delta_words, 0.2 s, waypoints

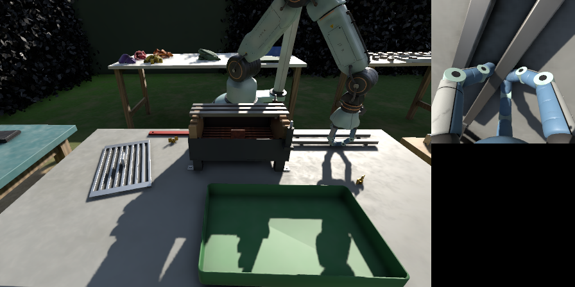R 458 436 748, -1 98 18, -4 17 -98, 12, tips 0 -21 146, 6 9 141, -5 9 141. Base. Camera 451, -1 50 87, 100 2 0

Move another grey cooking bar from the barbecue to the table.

R right 0 open 18t500494501i517506506m483506506
